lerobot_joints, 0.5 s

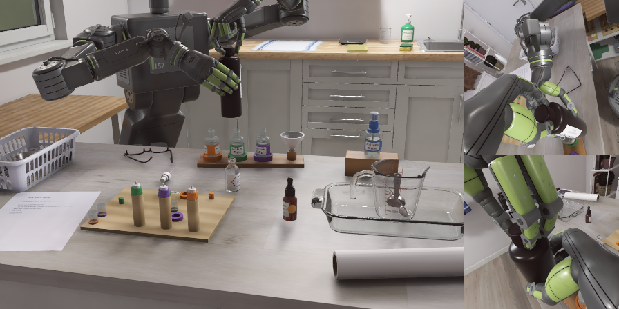R joints 76 43 -69 129 46 -60 111, 453 7 218, 8 78 -62, 100 -7 4, 48, tips 16 16 124, 22 79 126, 4 80 126, -13 76 122, -28 71 109. L joints 106 22 -76 74 128 -87 -47, 452 9 305, 0 0 -100, 31 95 -1, 22, tips 15 -28 124, 24 -65 125, 6 -66 125, -10 -42 56, -22 -41 52. Torso joints 422. Base. Camera 1732 -747 512, -81 48 -32, 52 86 -3
{"right_j1.pos": 75.9, "right_j2.pos": 43.4, "right_j3.pos": -68.5, "right_j4.pos": 129.1, "right_j5.pos": 45.6, "right_j6.pos": -60.2, "right_j7.pos": 111.3, "right_grip.pos": 50, "right_thumb_x.pos": 16.2, "right_thumb_y.pos": 15.9, "right_thumb_z.pos": 124.3, "right_index_x.pos": 22.2, "right_index_y.pos": 78.5, "right_index_z.pos": 125.5, "right_middle_x.pos": 4.2, "right_middle_y.pos": 79.6, "right_middle_z.pos": 126.2, "right_ring_x.pos": -12.7, "right_ring_y.pos": 75.9, "right_ring_z.pos": 121.9, "right_little_x.pos": -27.8, "right_little_y.pos": 71.4, "right_little_z.pos": 109.4, "left_j1.pos": 105.7, "left_j2.pos": 21.7, "left_j3.pos": -76.4, "left_j4.pos": 74.3, "left_j5.pos": 128.1, "left_j6.pos": -87.5, "left_j7.pos": -46.9, "left_grip.pos": 23, "left_thumb_x.pos": 15.1, "left_thumb_y.pos": -28.0, "left_thumb_z.pos": 124.4, "left_index_x.pos": 23.8, "left_index_y.pos": -65.2, "left_index_z.pos": 125.2, "left_middle_x.pos": 6.3, "left_middle_y.pos": -65.7, "left_middle_z.pos": 125.1, "left_ring_x.pos": -10.2, "left_ring_y.pos": -41.7, "left_ring_z.pos": 56.4, "left_little_x.pos": -21.7, "left_little_y.pos": -41.5, "left_little_z.pos": 51.7, "t1.pos": 421.9, "forward.pos": 0.0, "left.pos": 0.0, "turn_left.pos": 0.0}

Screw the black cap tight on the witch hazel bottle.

{"right_j1.pos": 75.8, "right_j2.pos": 43.5, "right_j3.pos": -68.5, "right_j4.pos": 129.0, "right_j5.pos": 45.7, "right_j6.pos": -60.0, "right_j7.pos": 111.2, "right_grip.pos": 34, "right_thumb_x.pos": 20.2, "right_thumb_y.pos": 68.0, "right_thumb_z.pos": 102.3, "right_index_x.pos": 20.6, "right_index_y.pos": 48.7, "right_index_z.pos": 117.4, "right_middle_x.pos": 4.7, "right_middle_y.pos": 60.9, "right_middle_z.pos": 121.3, "right_ring_x.pos": -12.4, "right_ring_y.pos": 69.6, "right_ring_z.pos": 120.9, "right_little_x.pos": -27.7, "right_little_y.pos": 72.1, "right_little_z.pos": 109.4, "left_j1.pos": 106.6, "left_j2.pos": 20.9, "left_j3.pos": -77.7, "left_j4.pos": 72.9, "left_j5.pos": 129.6, "left_j6.pos": -88.4, "left_j7.pos": -49.5, "left_grip.pos": 8, "left_thumb_x.pos": 15.9, "left_thumb_y.pos": -42.8, "left_thumb_z.pos": 119.9, "left_index_x.pos": 22.7, "left_index_y.pos": -57.5, "left_index_z.pos": 122.9, "left_middle_x.pos": 6.2, "left_middle_y.pos": -59.3, "left_middle_z.pos": 122.4, "left_ring_x.pos": -10.2, "left_ring_y.pos": -42.7, "left_ring_z.pos": 55.9, "left_little_x.pos": -21.4, "left_little_y.pos": -41.9, "left_little_z.pos": 51.2, "t1.pos": 422.1, "forward.pos": 0.1, "left.pos": 0.1, "turn_left.pos": 0.0}
